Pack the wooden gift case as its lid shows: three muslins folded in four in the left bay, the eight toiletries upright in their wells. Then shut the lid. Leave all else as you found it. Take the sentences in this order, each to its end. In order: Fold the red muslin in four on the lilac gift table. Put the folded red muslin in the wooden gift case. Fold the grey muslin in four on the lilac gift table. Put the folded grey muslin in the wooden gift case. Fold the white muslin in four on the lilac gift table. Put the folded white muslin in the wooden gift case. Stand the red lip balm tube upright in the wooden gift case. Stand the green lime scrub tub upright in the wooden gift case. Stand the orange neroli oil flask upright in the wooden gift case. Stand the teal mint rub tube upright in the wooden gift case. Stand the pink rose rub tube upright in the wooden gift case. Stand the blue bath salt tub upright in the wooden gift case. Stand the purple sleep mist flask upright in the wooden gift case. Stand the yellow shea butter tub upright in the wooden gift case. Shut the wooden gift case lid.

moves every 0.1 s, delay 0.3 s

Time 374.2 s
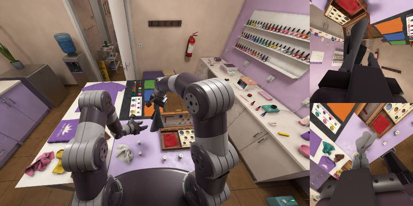C545 R501629365487598518586520454006e531542297 L479667360558557559429500570044e446566316

R501502499500487500500 L499502501
R501502499500487500500 L499502501
R500502498500487500500 L500502500
R501502498500487500500 L500502500500501500497
R501502498500487500500 L500502500500501500497
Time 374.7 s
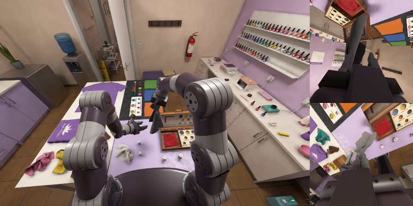C545 R501630365483598514596520479006e532543299 L479668361558557558429501571044e446567317

R501502498500488500500 L499501500
R500501499500492500500 L499501500
R500500499501495500500
R500500499501497500500
R501499498
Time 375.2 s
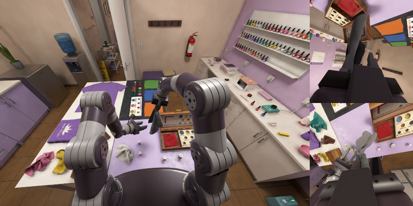C545 R501632365480598510598520498006e532544301 L478670362559557557430501571041e445568318

hold
hold
hold
hold
hold
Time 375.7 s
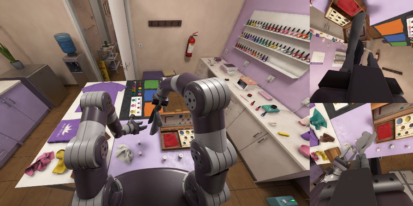C545 R501632365480597510598520500006e532544301 L478670362559557557430501571041e445568318

hold
hold
hold
hold
hold
hold
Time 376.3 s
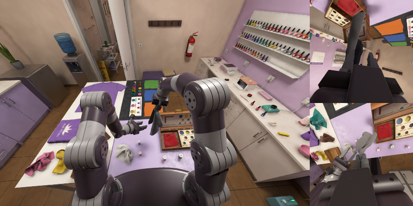C545 R501632365480597510598520500006e532544301 L478670362559557557430501571041e445568318

hold
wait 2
L501500500501500499500
Re500500501 L502500502502500498500e500507495
Re500499501 L503501505504501497500e501513483
Re500499501 L504502505505501496497e501520473
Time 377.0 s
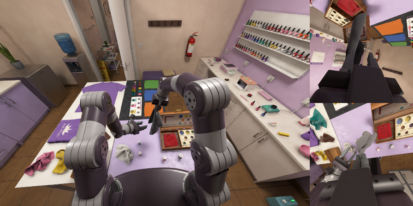C545 R501632365480597510598520500006e532544301 L478670362559557557430501571041e445569319

Re500500502 L505503504505501495500e502525471
Re500501503 L507504503505501495500e502528471
Re500501502 L507504505506501495500e503531472
Re500501502 L507504506505501495500e503532473
Re500500500 L508504506504501496500e504525483
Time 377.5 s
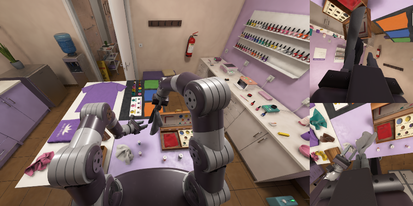C545 R501632365480597510598520500006e532544301 L480671366564548560431500573038e446580306

Re499500500 L509504506503500498494e504517495
L509504506501500499500e504510503
Re500501500 L509505506501500499491e504509505
R500499499 L509505506e504507507
L509504506500500500500
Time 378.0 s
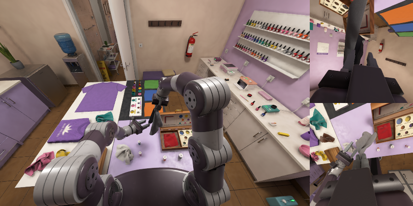C545 R501632365480597510598520500006e532544301 L485673370568538563432499574032e448592299

L507502505
L504501503
L502500500e501501504
Le501500503
hold
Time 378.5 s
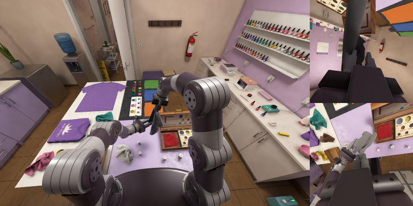C545 R501632365480597510598520500006e532544301 L489676373569538562433500574029e450595302

L501500499500500500471
L501499499
hold
hold
hold
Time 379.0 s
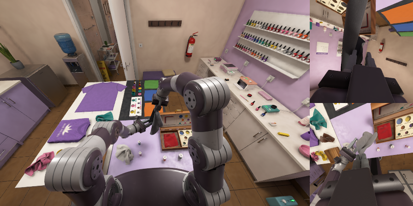C545 R501632365480597510598520500006e532544301 L490676374568538562433500574012e450595303

hold
hold
hold
hold
hold
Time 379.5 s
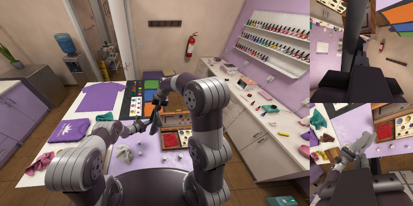C545 R501632365480597510598520500006e532544301 L490676374568538562433500574002e450595303

hold
hold
hold
L500499498
R501499498500498499500 L498498498500500501500
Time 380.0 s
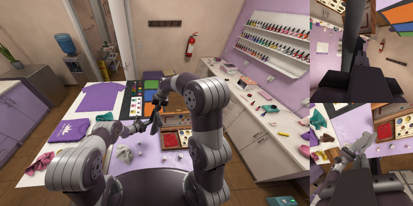C545 R501632365480597510598520500006e532544301 L490676374568538562433500574002e450595303

R502499498501496499500 L496497497500501503500
R502498498503492498500e499500500 L493495495500502506500e497488502
R503498497504489497500e500500500 L491493494499503508500e496482502
R503498496504488497500e500499498 L489493492499503508500e496481500
R504498496504488497500e499499498 L489492492499503509500e496480499
R504498497504488497500 L489491493499503509500e497482496
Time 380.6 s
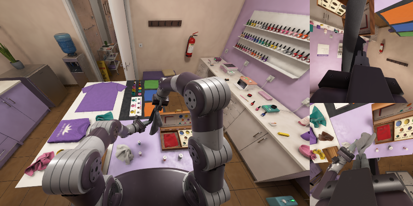C545 R502632364482598511598517512006e532543300 L487675372567543560435495576002e449590302

R504498497504488497500e500499499 L489491493499503509500e497482494
R504499497504488496500 L490491493499503509500
R505499497504488496500 L491491493499503509500
R505498497504487497500 L491490493499503509500
R505498497504487497500 L491489493499503509500
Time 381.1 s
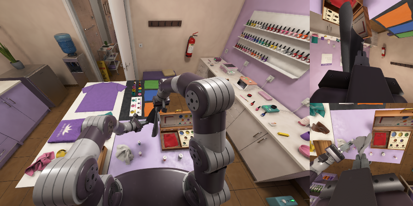C545 R504632363485598514593509535006e532542298 L480670368562555556440486579002e447580300

R505498497504488497500 L491489493499504510500
R505498497504488497500 L492489494499504510500
R505499497504487496500 L492489494499503509500
R505499497503487496500 L493489494499503509500
R505499497503488497500 L493488494499503509500
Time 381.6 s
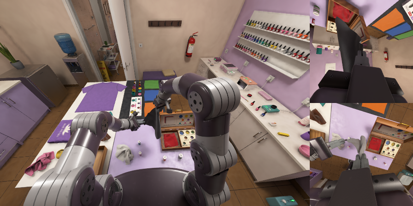C545 R506631363486597518582501557006e534541296 L475665365554567552449477583002e447570295

R505499497504488497500 L493488494499503509500
R505499497504488497500 L494487494499503509500
R506499497504488497500 L495487494499503509500
R506498497504487497500 L495487494499503509500
R506498497504487496500 L494487494499503509500
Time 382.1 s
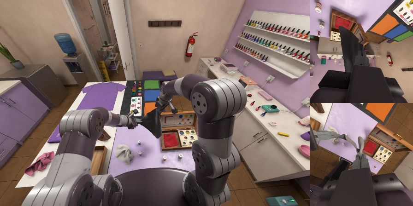C545 R508631362487597522568492573006e535540293 L471659363545575548457471585002e448561290

R506499497504488496500 L494486495499503509500
R506499497504488497500 L495485495499503509500
R506499497504488497500 L495485494499503509500
R507499497504488497500 L495485494499503509500
R507499497504487497500 L495484495499503510500
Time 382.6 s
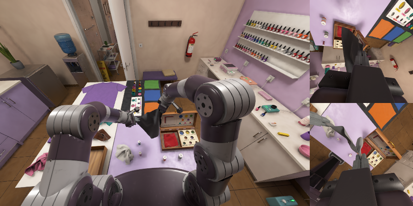C545 R511631361488596526547483586006e536538290 L468652360534583544467466588002e450552287

R507499496504487496500 L495484495499504510500
R507499497504488496500 L495483495499503509500
R507499497504488497500 L496483495498503509500
R507499497504488497500 L496482494498503509500
R508499496504488497500 L496482495499503509500
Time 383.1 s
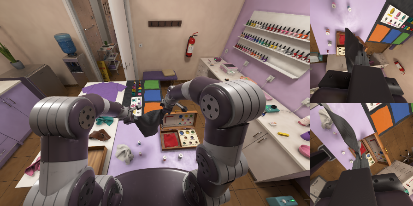C545 R515631360487594530522473594006e538537288 L465642357520589541479463590002e451543284

R508499496504488497500 L497482495499503509500
R507499497503489497500 L497483495499503508500
R505500498502491497500 L497487497500502507500
R503500498502494498500 L498491498500501505500
hold
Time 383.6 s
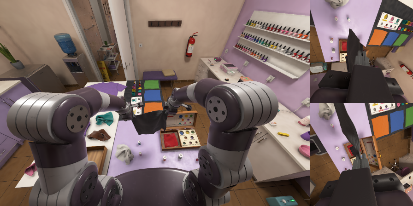C545 R519631359484593534501466594006e540536285 L463634355509592538490463592002e453538278

hold
R500499499
hold
L500499499
hold
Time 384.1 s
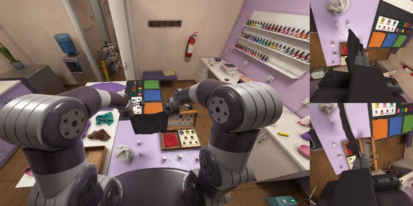C545 R520631359484592535493464593006e540536285 L462631355504592538493462592002e453537277

hold
hold
hold
hold
hold
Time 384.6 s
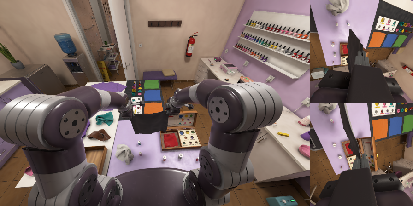C545 R520631359484592534493464593006e540536285 L462631355504592538493462592002e453537277

hold
hold
hold
hold
hold
hold
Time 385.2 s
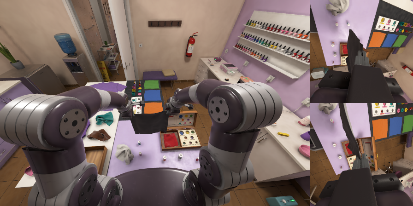C545 R520631359484592534493464593006e540536285 L462631355504592538493462592002e453537277

hold
B494502500
B485506500
B476510500
B467513501
B459515501
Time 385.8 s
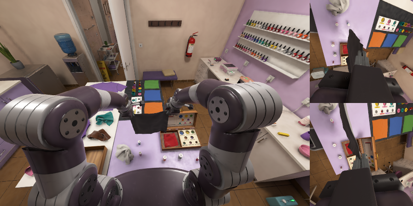C545 R520632358484593534493464593006e539536281 L462631354504593538493463593002e452537274

B452518501
B446521501
B442523501
B439523501
B438524501
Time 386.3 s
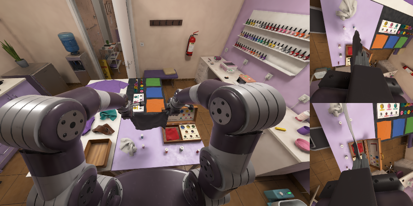C545 R520631358484592535493464593006e539536281 L462631354504592538493462592002e452537273

B438524501
B440523500
B444521500
B449520501
B454518501
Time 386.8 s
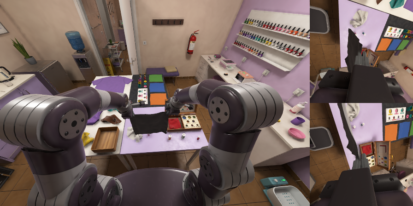C545 R520631359484592535493464593006e539536282 L462631355504592538493462592002e452537274

B461515501
B470511500
B479508500
B488505500
hold
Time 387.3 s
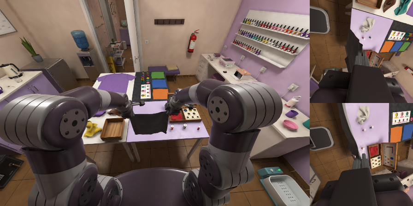C544 R520631359484592535493464593006e541536287 L462631356504592538493462592002e454537279

hold
hold
hold
hold
hold
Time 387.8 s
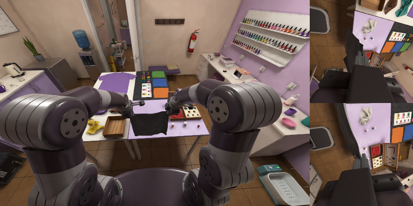C545 R520631359484592534493464593006e540536285 L462631355504592538493462592002e453537277

hold
R500502499 L500502499
R500506501e500507501 L500506501e500507501
R500510500e500512499 L500510500e500512499
R500513499e500515499 L500513499e500515499
